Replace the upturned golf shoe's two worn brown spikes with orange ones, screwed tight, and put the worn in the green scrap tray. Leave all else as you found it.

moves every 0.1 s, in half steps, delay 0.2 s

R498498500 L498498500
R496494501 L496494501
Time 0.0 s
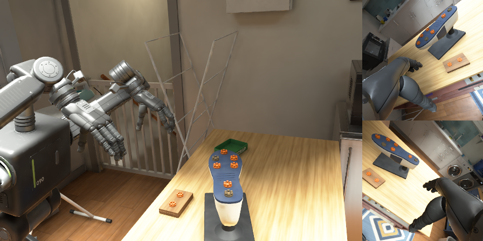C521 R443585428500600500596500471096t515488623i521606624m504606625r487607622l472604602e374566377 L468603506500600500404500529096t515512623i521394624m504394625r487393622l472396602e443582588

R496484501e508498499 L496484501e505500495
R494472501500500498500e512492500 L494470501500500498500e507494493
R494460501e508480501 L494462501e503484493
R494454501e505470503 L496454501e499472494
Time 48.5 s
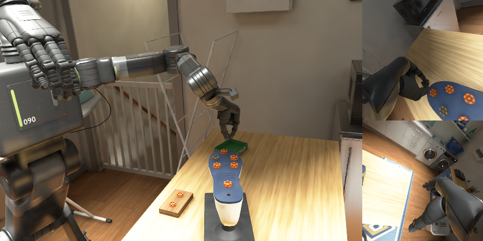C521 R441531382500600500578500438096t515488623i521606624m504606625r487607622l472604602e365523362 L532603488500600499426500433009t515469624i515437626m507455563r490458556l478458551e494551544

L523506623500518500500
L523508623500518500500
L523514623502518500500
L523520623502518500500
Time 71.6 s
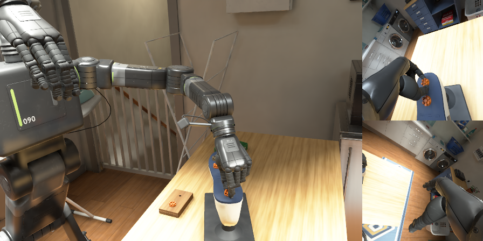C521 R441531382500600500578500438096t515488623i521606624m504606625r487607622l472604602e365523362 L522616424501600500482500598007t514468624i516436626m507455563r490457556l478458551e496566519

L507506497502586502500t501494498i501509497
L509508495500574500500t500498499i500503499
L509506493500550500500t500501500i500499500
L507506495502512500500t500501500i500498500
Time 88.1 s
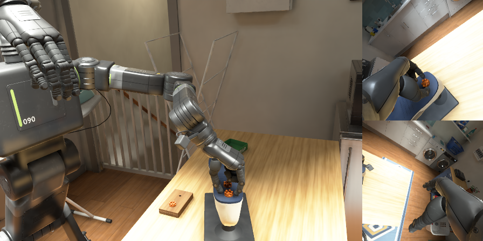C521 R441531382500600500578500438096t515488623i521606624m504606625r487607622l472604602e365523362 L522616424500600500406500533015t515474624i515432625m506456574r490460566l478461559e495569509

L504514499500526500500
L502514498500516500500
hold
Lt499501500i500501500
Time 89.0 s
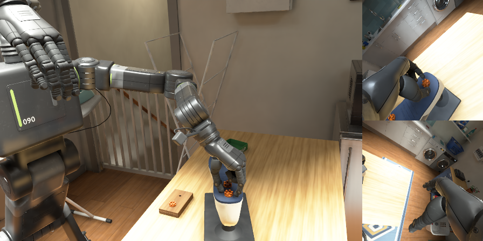C521 R441531382500600500578500438096t515488623i521606624m504606625r487607622l472604602e365523362 L522616424501600499413501550015t516474624i515432626m506456574r490460566l478461560e495569513

L502514498502500502500t500501500
Li501508499
Li501509499
hold
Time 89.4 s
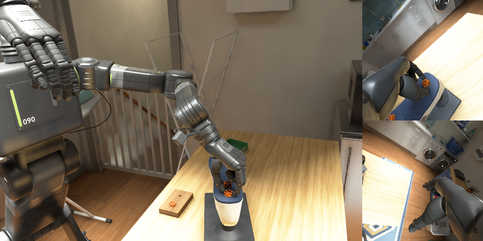C521 R441531382500600500578500438096t515488623i521606624m504606625r487607622l472604602e365523362 L523616424501600499413501550012t515473624i515436626m506456574r490460566l478461560e495569513

Lt500491498i501509497m500500499
Lt502475492i504524489m500500497r500500498l501500498
Lt504463484i507536480r500500497
Lt505460481i508539477m500500497r500500497l501499497
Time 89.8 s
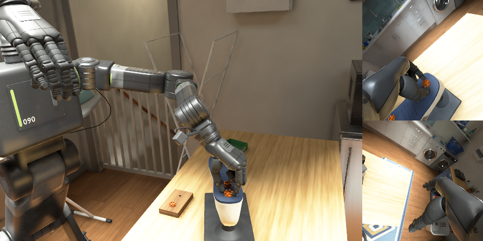C521 R441531382500600500578500438096t515488623i521606624m504606625r487607622l472604602e365523362 L523616424501600499413501550010t515473624i516439626m506456574r490460566l478461560e495569513

L500514498502506502500i507538477m500500497r500500497
L500514498502516502500t506462481m500500497r500500497l501500498
L500514498502530500500m500500497r500500497l500500498
L500514498502546500500m500500497r500500497l500500498
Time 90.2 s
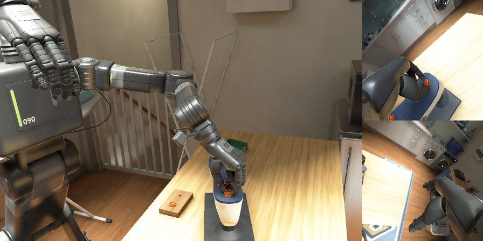C521 R441531382500600500578500438096t515488623i521606624m504606625r487607622l472604602e365523362 L522616424501600499414501551006t514470624i516441625m506456570r490460562l479460556e495569513

L502512498502550502500
L502512498502542502500m500500497r500499497l500499498
L500512498502528502500
L501512496502514502500t501463482m500500497l500499498
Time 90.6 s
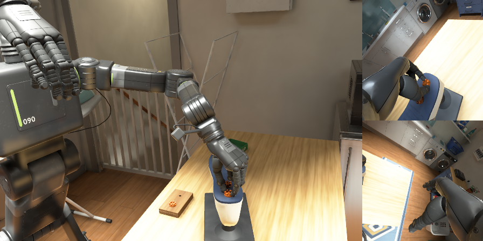C521 R441531382500600500578500438096t515488623i521606624m504606625r487607622l472604602e365523362 L523616424501600499431501572006t517469624i516441625m506456567r490460559l479460554e496569518

hold
Lm500499498r499499499l500499499
hold
hold
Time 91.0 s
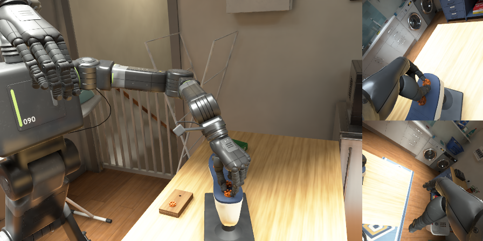C521 R441531382500600500578500438096t515488623i521606624m504606625r487607622l472604602e365523362 L523616424501600499440501580006t519469624i516441625m506455564r490459557l478459552e496569519

L499512496502504500500
L499512496502508500500
L499512496502508502500t499463481r500499499
L501512496502508502500
L500512498504508503500
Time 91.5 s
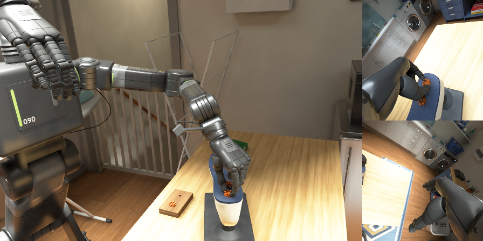C521 R441531382500600500578500438096t515488623i521606624m504606625r487607622l472604602e365523362 L523616424501600499442502582006t519469624i516441625m506454563r490458556l478458551e496569519

L500512498504510503500
L501514496502510502500
L501514496502508502500
L500512498502508502500
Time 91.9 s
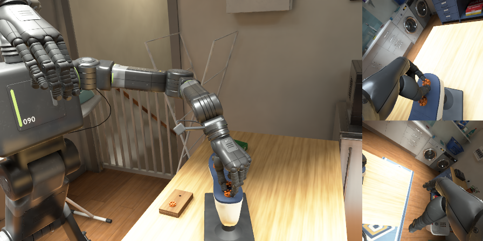C521 R441531382500600500578500438096t515488623i521606624m504606625r487607622l472604602e365523362 L523616424501600499447501585006t518469624i516441625m506454563r490457556l478458551e496569519

L500512498502508500500t498463482e502490523
L501514496502508500500
L501512496502510502500
L500512498504510503500
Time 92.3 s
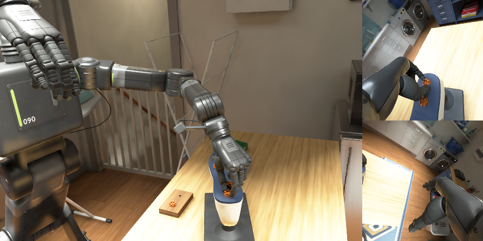C521 R441531382500600500578500438096t515488623i521606624m504606625r487607622l472604602e365523362 L523616424501600499451501587006t518469624i516441625m506454563r490457556l478458551e496569520

L500512498504510503500
L500514498502508500500
L500514498502508502500
L500512498502510502500
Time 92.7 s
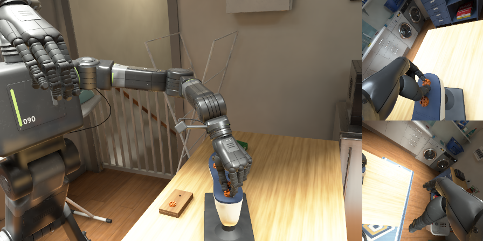C521 R441531382500600500578500438096t515488623i521606624m504606625r487607622l472604602e365523362 L523616424501600499456501590006t518469624i516441625m506454563r490457556l478458551e496568519

L500512498504510503500t497463482i508539476
L500512498504510501500
L500514498502508500500
L500514498502508502500
